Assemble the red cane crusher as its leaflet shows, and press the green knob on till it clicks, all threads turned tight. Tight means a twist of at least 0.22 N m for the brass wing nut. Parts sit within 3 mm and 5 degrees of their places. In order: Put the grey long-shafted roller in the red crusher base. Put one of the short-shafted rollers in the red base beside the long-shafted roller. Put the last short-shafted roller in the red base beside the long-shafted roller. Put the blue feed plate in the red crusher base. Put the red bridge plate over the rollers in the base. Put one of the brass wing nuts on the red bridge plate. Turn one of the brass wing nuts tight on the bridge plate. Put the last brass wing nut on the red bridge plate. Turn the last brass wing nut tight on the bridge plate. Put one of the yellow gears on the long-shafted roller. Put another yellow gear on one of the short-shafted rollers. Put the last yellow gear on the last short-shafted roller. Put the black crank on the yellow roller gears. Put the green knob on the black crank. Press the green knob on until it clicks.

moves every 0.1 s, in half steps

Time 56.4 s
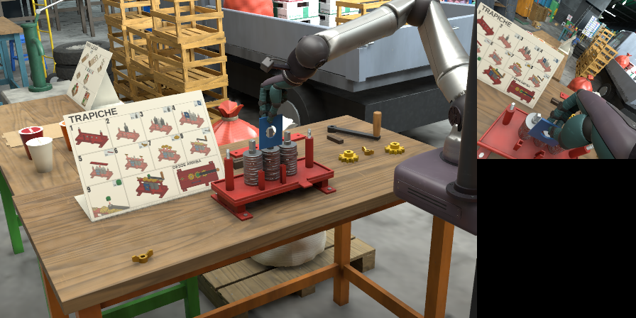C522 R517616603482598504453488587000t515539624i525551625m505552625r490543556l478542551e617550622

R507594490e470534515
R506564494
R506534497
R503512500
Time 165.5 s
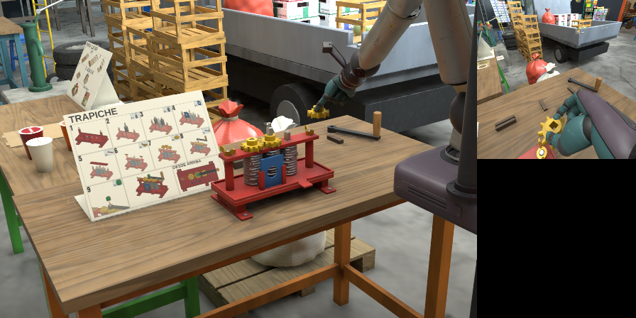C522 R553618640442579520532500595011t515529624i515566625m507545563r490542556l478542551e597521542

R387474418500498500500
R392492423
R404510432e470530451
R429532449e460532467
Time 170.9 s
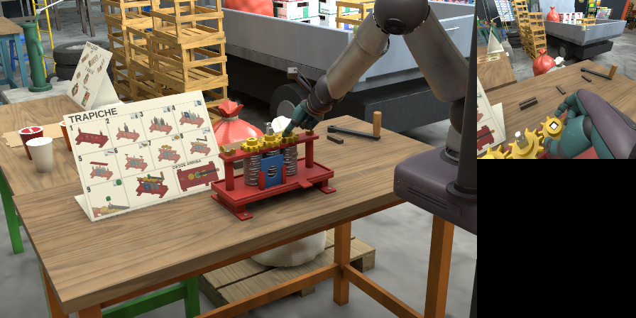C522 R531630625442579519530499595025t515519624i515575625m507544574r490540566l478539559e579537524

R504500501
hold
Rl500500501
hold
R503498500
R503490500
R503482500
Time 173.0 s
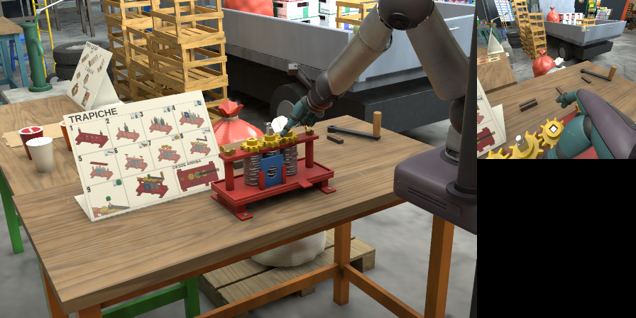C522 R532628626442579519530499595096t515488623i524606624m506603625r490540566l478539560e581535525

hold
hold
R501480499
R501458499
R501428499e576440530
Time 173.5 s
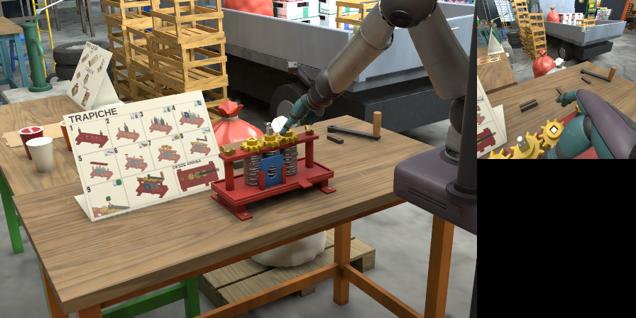C522 R531626626442579519530499595096t515488623i524606624m506607626r490540566l478539560e584533525

R504412501e600424546
R504400501
R504402501
R503418500
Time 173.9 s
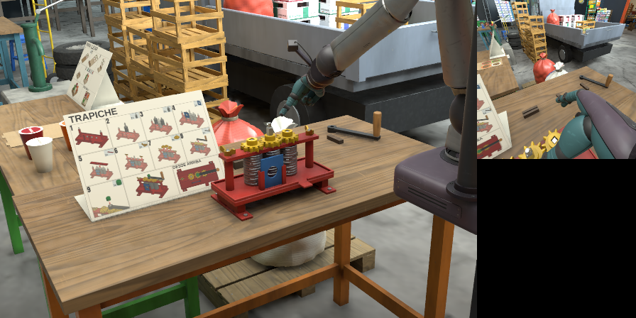C522 R532611626442579519530499595096t515488623i524606624m506607626r490540566l478539560e601521533

R503438500
R500462500
hold
hold
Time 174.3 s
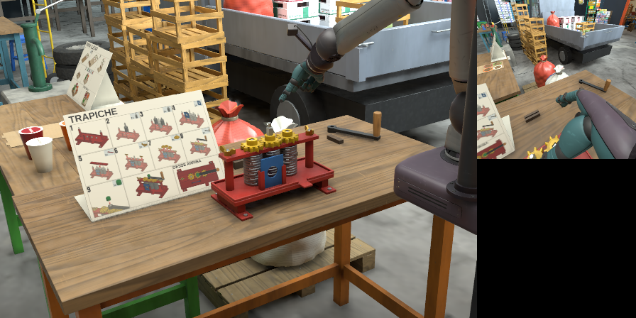C522 R532603626442579519530499595096t515488623i524606624m506607626r490540566l478539560e609517537

R503498500
hold
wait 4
R501498504501498499500
R498494507503498497500
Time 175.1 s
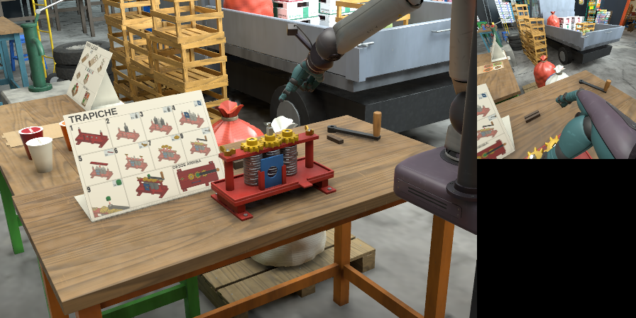C522 R532603626442579519530499595096t515488623i524606624m506607626r490540566l478539560e609517537

R494492514506500494500
R490490521509500492500
R484488529513500487500
R481488538516500485500
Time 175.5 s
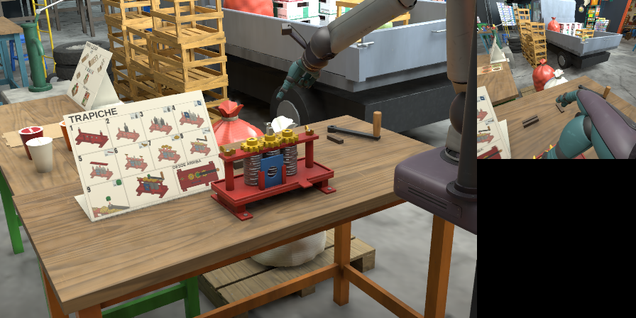C522 R530602630447581523530492595096t515488623i524606624m506607626r490540566l478539560e606518537

R478488543516500482500
R477490551517500478500e447518518
R475494558517500475500e444520526
R473500565517500472500e437524533
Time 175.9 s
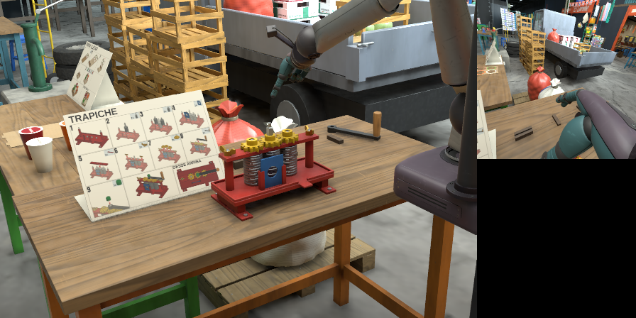C522 R526601638457585531528480594096t515488623i524606624m506607626r490540566l478539560e598521539

R473508570516502471500e430530540
R475516577513502468500e427536548
R479526585512504466500e425540561
R483536592509504463500e428544572
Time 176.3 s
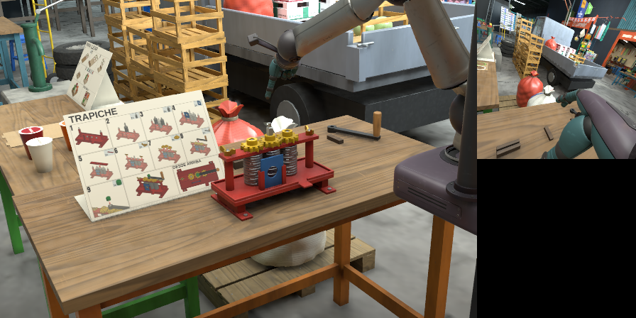C522 R522604651474589538524468592096t515488623i524606624m506607626r490540566l478539560e586526547

R488546597506506463500e432548585
R497556603502508465500e438552597
R508566609499508467500e447556609
R521572614495510469500e458560618
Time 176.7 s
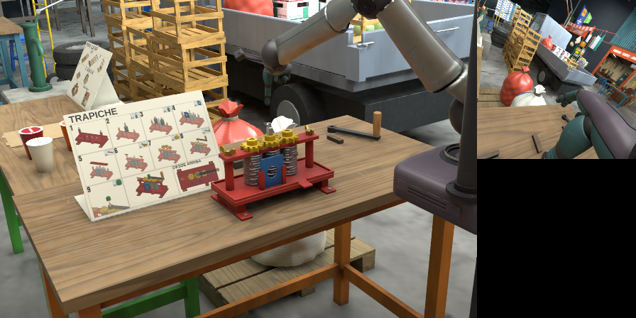C522 R522613668494592540521462590096t515488623i524606624m506607626r490540566l478539560e576534562

R533580618492512472500e471564628
R546582620489514474500e485568634
R562586621485516479500e501570639
R577584620482518481500e515570639
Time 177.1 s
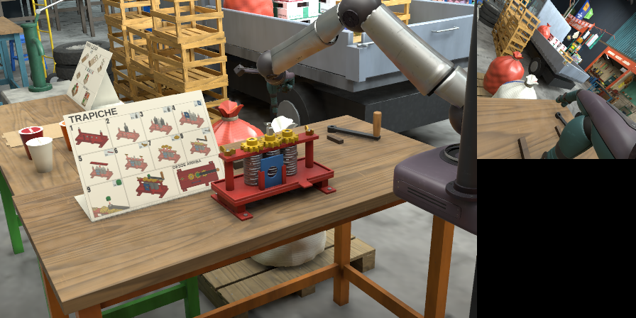C522 R528625685509593534522464591096t515488623i524606624m506607626r490540566l478539560e572545583

R591582618479520484500e530572638
R604580613479522487500e543572634
R616576608479524493500e554574628
R626570601479526495500e566572620
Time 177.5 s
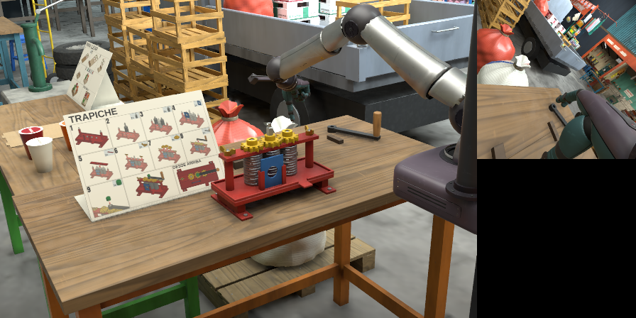C522 R546641706521596519532474591096t515488623i524606624m506607626r490540566l478539560e578556605

R634564593479526498500e575570609
R640560584479526501500e580568598
R643554576480526502500e583566586
R642548566482526504500e584562575
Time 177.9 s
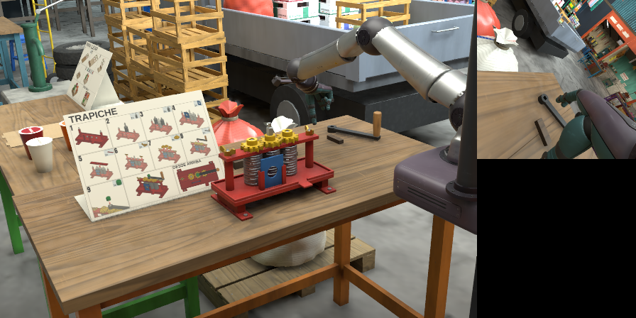C522 R568651719523597504545485588096t515488623i524606624m506607626r490540566l478539560e591567621

R639542555483526505500e581556564
R632538545484524507500e577552554
R621534536487522507500e570548544
R607528527489520505500e562542532
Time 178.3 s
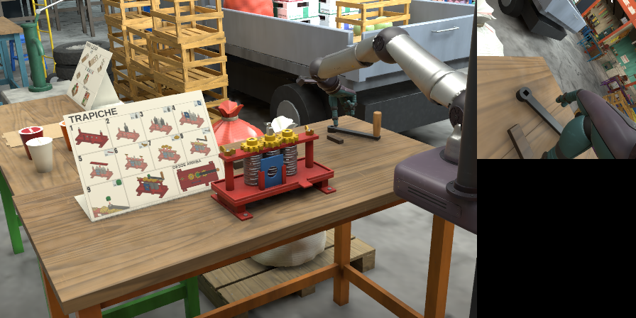C522 R587657725520598494556494583096t515488623i524606624m506607626r490540566l478539560e604575631

R592522520491516506500e552534528
R575516514493514504500e541530519
R555512508494510503500e529524513
R534506503
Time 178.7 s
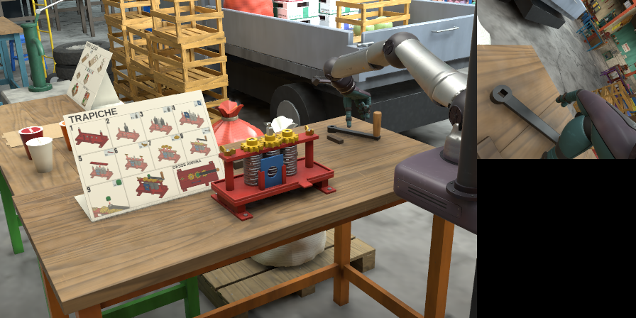C522 R601660728516598487563500577096t515488623i524606624m506607626r490540566l478539560e611580635

R517504500
hold
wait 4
R500496497
R499496496
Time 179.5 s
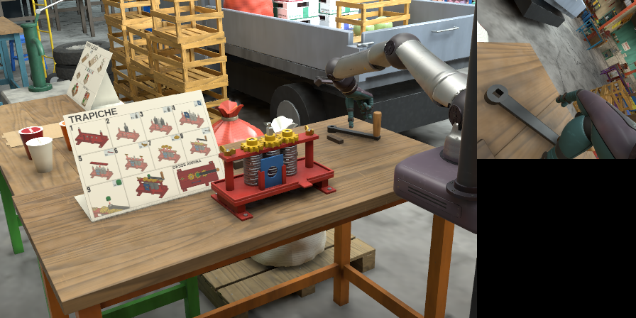C522 R602661729516598487564500577096t515488623i524606624m506607626r490540566l478539560e612581635

hold
hold
hold
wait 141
Rt500516501i500485501m500488499
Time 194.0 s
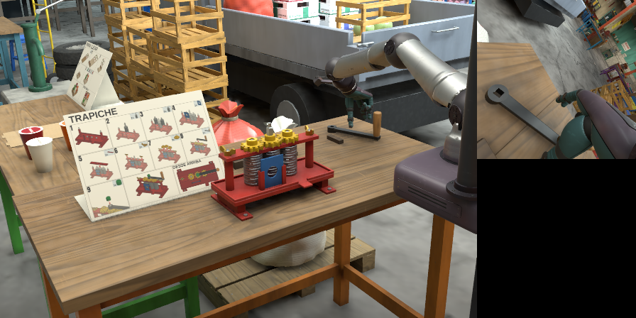C522 R602660728516598487564500577096t515488623i524606624m506607626r490540566l478539560e612580635

Rm500488499
Rt500514501i500488500m500488500
Rt500512500i500489500m500487501
Rt500514500i500487500m500487500
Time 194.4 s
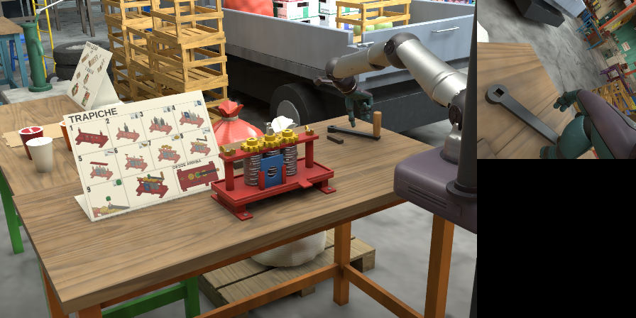C522 R602660728516598487564500577072t515504625i524590625m506593625r490540566l478539560e612580635

Rt500512500i500488500m500488500
Rt500509500i500490500m500488500
Rt500504500i499497500m500497500l501501499
Rt500501500i500497500m500496500l501501500
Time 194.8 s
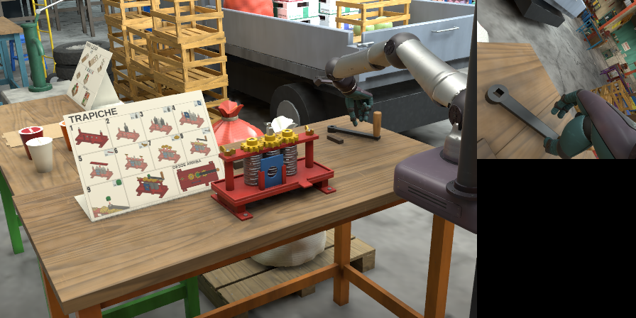C522 R602660728516598487564500577041t515519625i524575625m506576625r490540566l478539560e612580635

Rt500504499i500496499m500497499
Rt501514497i499491499m500491498r500501498l500500498
Rt500504500i500498500m500498500r500501500l500499500
R503508497t500496501i500503501r500500501l500500501
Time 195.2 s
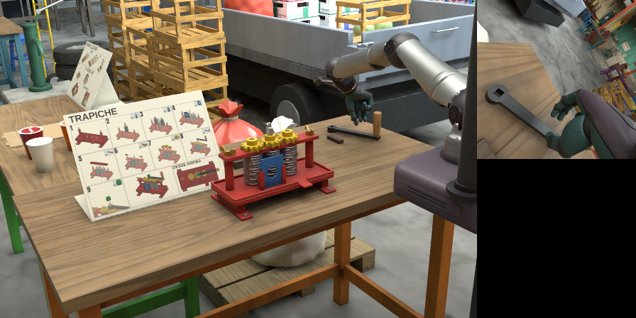C522 R602660728516598487564500577026t516528623i523568625m506570624r490540565l479539558e612580635

R506526497501500501500l500500501
R509542497
R510550496t500499500
R510548496
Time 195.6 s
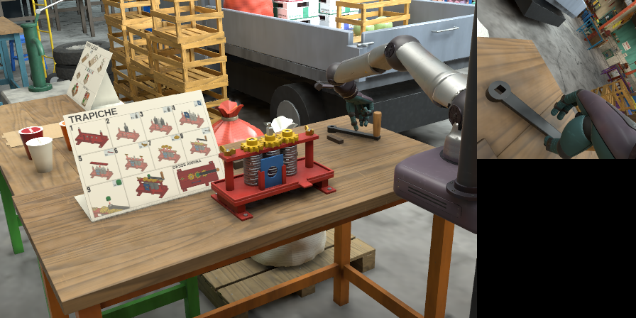C522 R603666728516598487564500577037t515521624i524573626m506573625r490540566l478539560e613583636

R510544493
R507534493
hold
hold
